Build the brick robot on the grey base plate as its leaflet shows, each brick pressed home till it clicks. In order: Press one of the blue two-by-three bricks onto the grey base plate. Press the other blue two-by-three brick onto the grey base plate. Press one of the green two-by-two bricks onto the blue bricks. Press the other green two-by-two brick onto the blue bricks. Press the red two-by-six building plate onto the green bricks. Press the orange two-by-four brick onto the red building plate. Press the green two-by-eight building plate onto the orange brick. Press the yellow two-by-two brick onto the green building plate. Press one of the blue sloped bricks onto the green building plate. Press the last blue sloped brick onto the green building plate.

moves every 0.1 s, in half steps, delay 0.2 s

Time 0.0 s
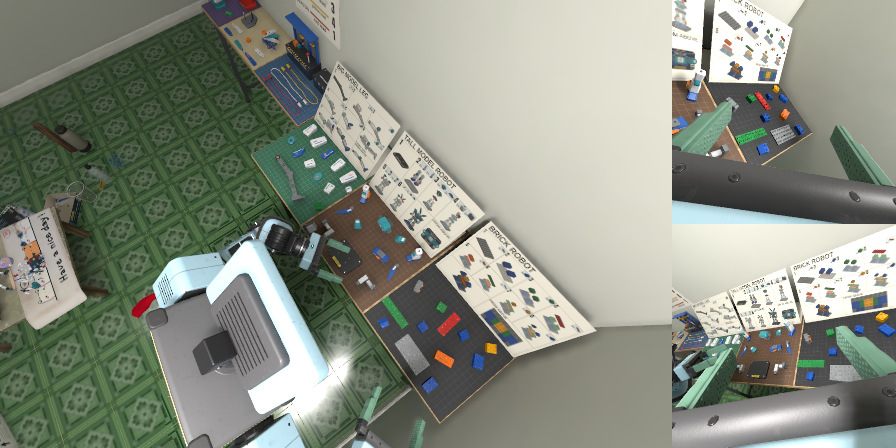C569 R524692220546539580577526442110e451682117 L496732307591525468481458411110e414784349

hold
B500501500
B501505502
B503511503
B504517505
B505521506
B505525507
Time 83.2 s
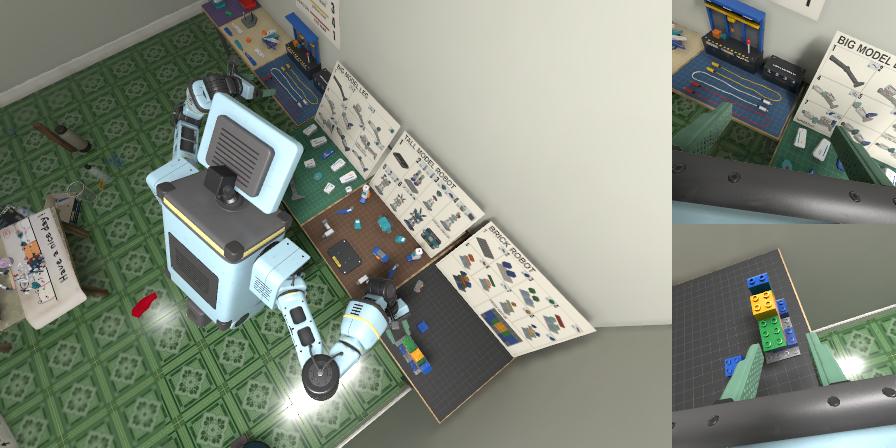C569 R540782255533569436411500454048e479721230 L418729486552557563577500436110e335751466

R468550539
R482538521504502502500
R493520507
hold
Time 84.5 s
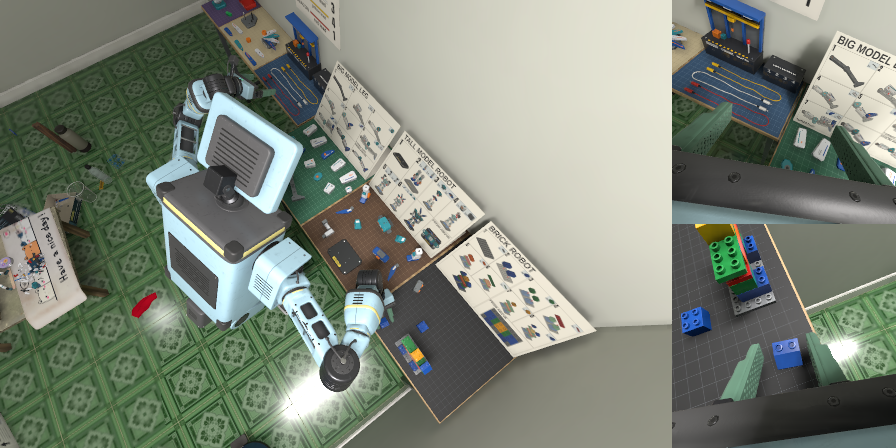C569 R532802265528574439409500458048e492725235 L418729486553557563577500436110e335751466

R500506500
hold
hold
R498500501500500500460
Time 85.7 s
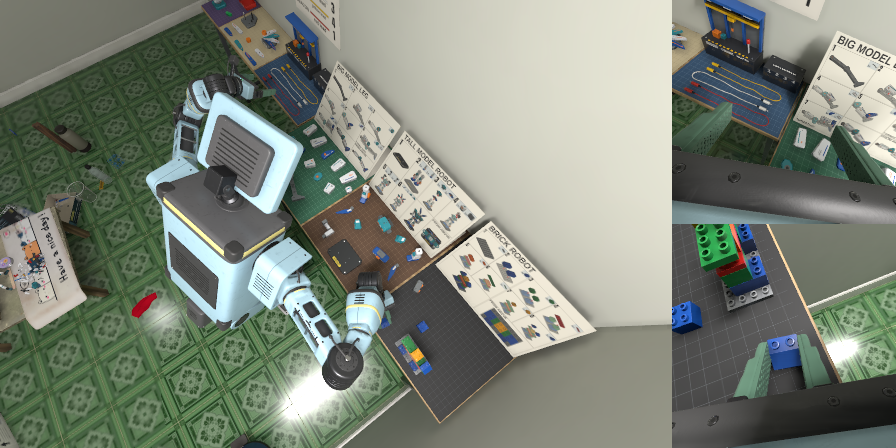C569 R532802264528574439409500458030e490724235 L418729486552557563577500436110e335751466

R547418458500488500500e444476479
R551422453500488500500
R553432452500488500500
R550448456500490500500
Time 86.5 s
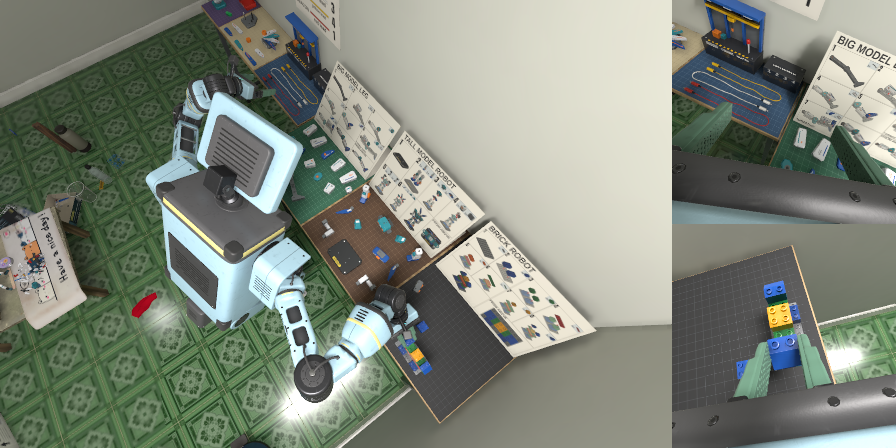C569 R549777249536574443415500447030e475717229 L418729486553557563577500436110e335751466

hold
hold
R500512500
R498526501
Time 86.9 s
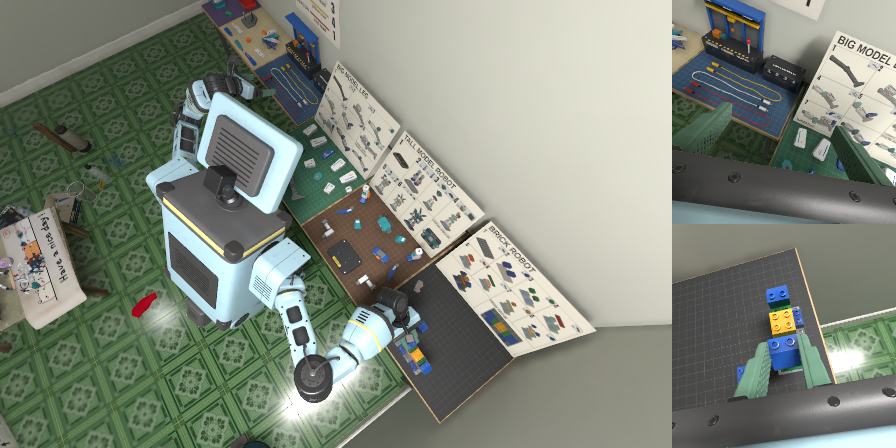C569 R550778248536574444416500446030e475717229 L418729486552557563577500436110e335751466

R498530501
R498528501
R500520500
R500514500e504510500
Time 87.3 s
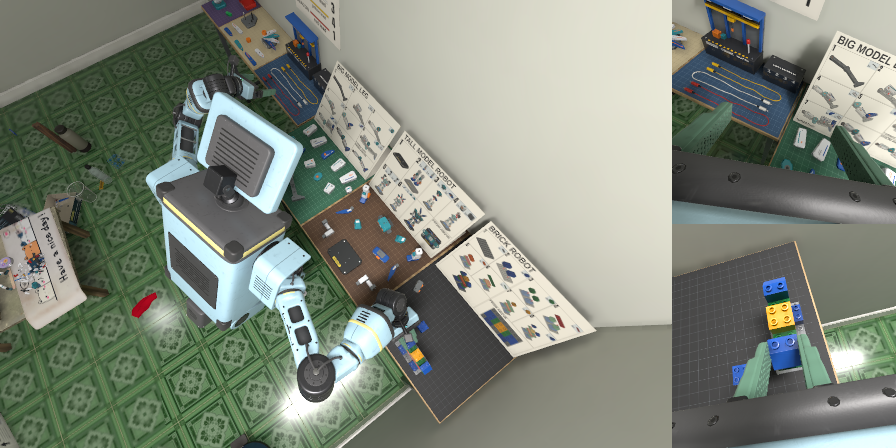C569 R550783248536574444416500446030e476717230 L418729486552557563577500436110e335751466

R500512500
R500510500
R500510500
hold
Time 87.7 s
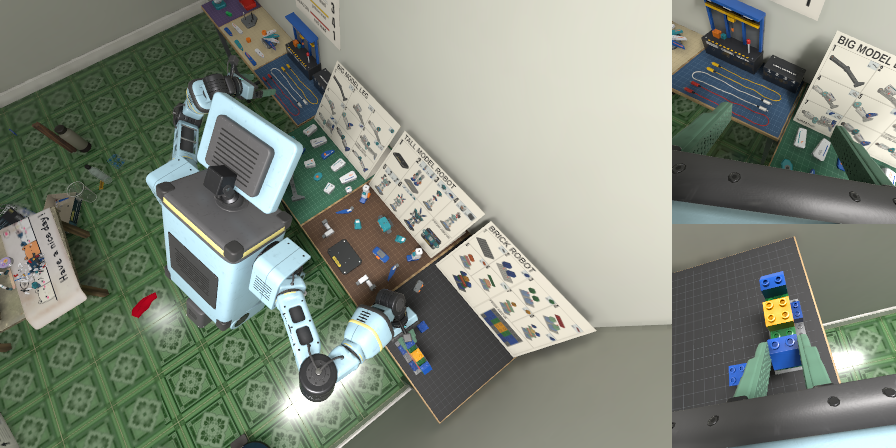C569 R550785248536574443416500446030e477719230 L418729486553557563577500436110e335751466

hold
R500510500
R500514500502500503500
R500514500
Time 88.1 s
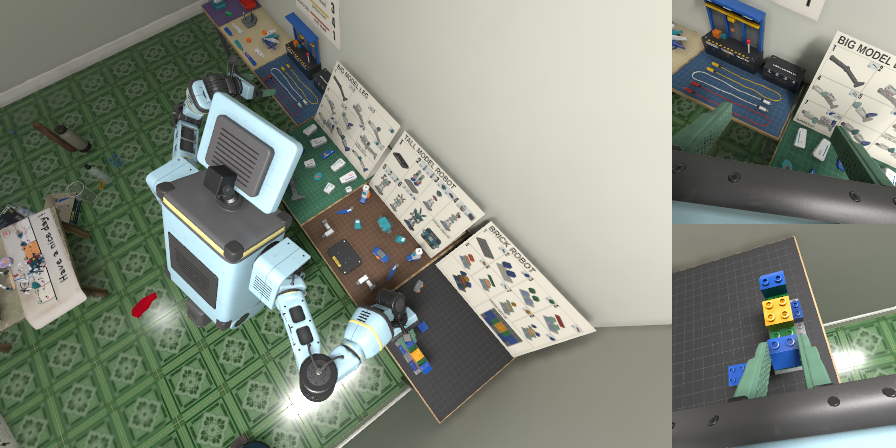C569 R550785248537574443416500446030e477719230 L418729486553557563577500436110e335751466

R500514500502500503500
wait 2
R500508500501500502500
R500504500500500500500
hold
R501502502500500500515
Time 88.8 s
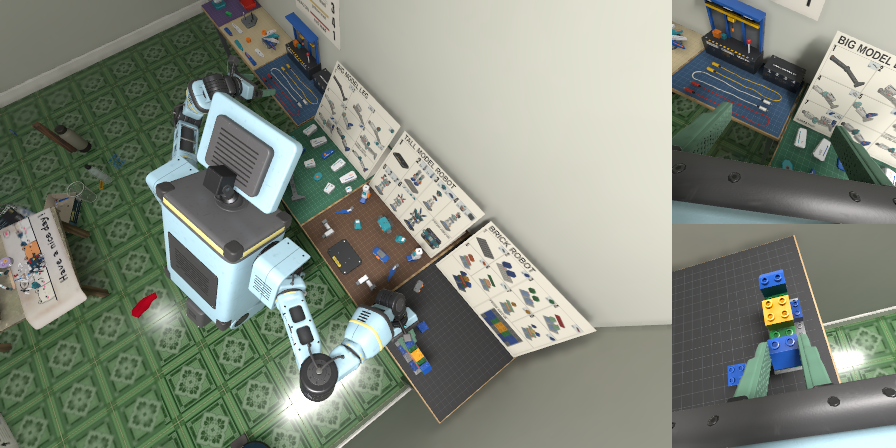C569 R550786248536574443416500446030e477719230 L417729486553557563577500436110e335751466

R501502502500500500512
hold
hold
R499498498
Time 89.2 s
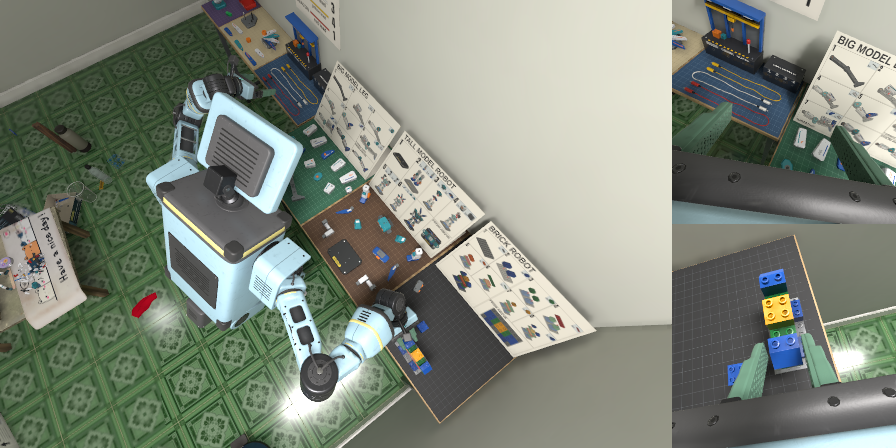C569 R550786248536574443416500446042e477719230 L418729486552557563577500436110e335751466

R500482500
R498462501
R490440506497494499500
R479426511496488498500e462486493
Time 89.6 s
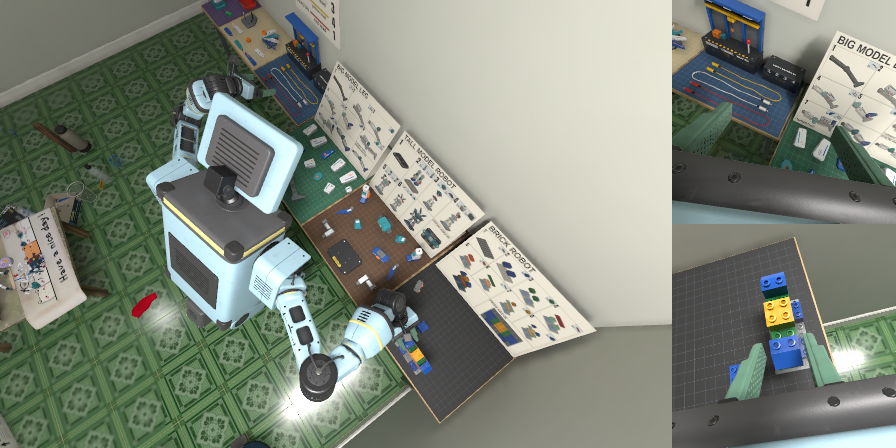C569 R550782248536574443416500446042e476718230 L418729486552557563577500436110e335751466

R467420519495484496500
R458424524494480494500
R457434525492480495500
R459446521494484494500
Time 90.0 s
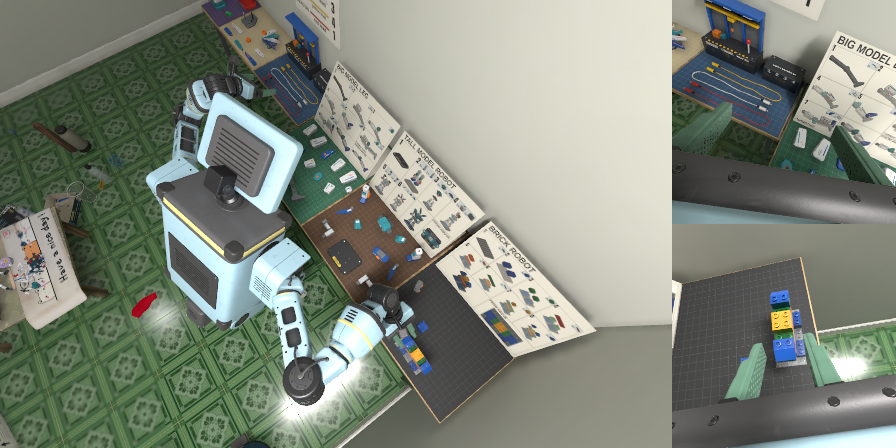C569 R543766252545571445423500437042e466713228 L418729486552557563577500436110e335751466

R469460518498490497500e469512489
R479472511499494498500e491530489
R490488506e499522491
hold
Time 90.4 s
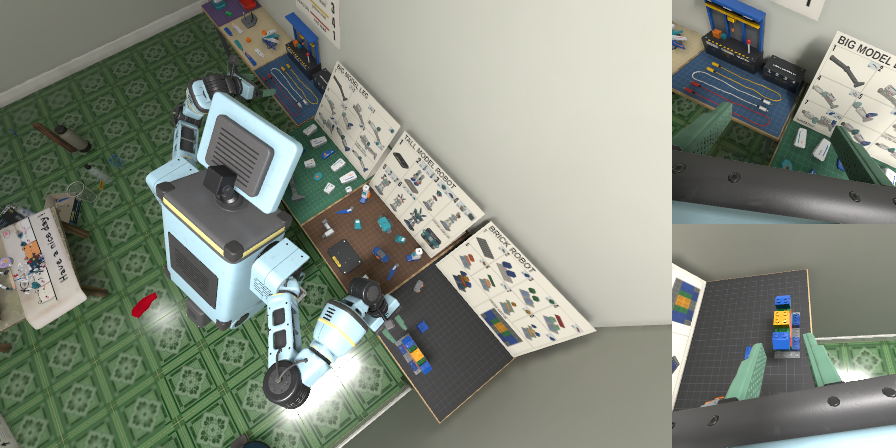C569 R536756256552568448429500430042e458715226 L418729486552557563577500436110e335751466

hold
hold
hold
hold
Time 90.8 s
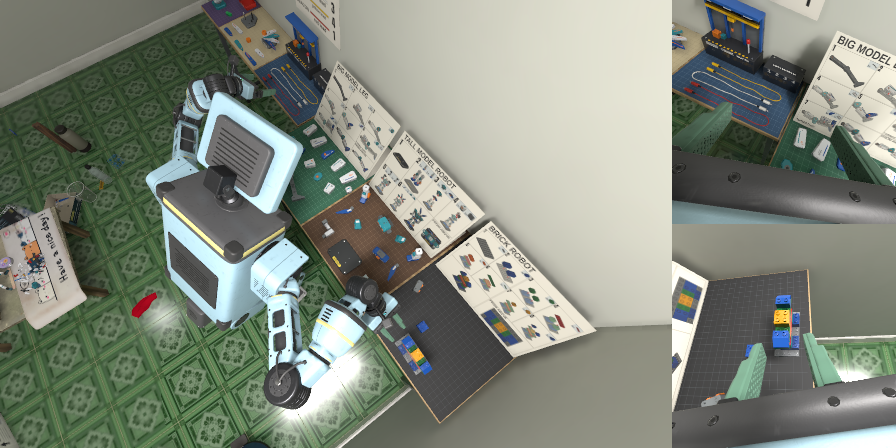C569 R535756256552568448429500430042e458716225 L418729486553557563577500436110e335751466

hold
hold
hold
hold
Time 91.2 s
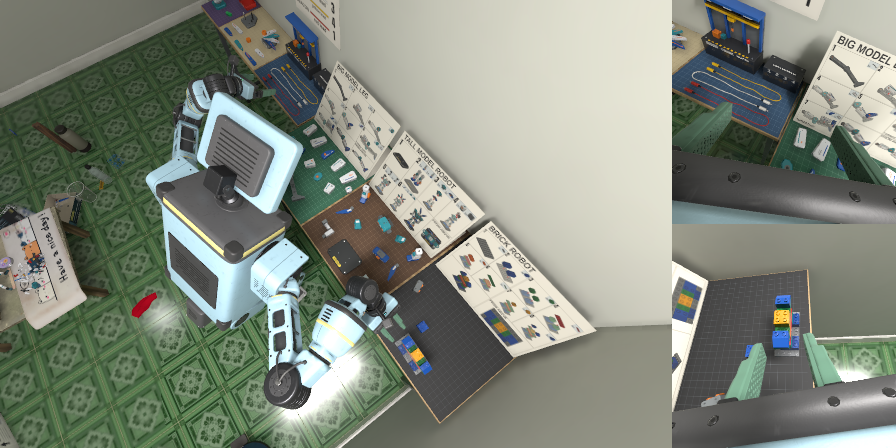C569 R535756256552568448429500430042e458716225 L418729486552557563577500436110e335751466

hold
hold
hold
hold
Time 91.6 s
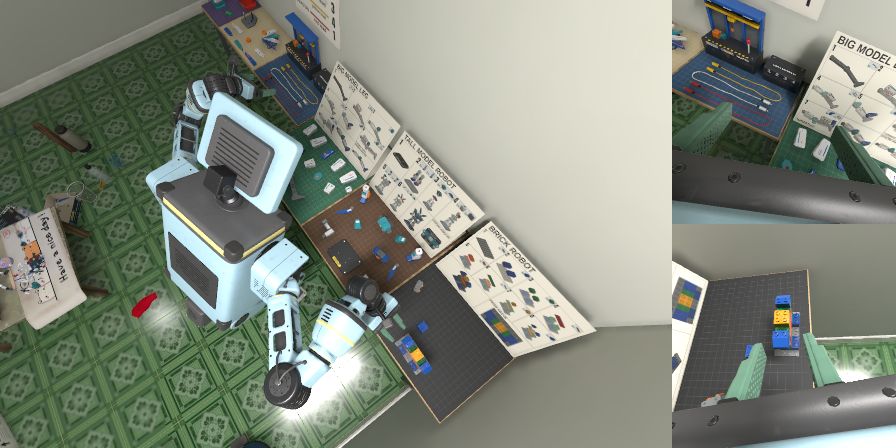C569 R535756256552568448429500430042e458716225 L418729486552557563577500436110e335751466

done
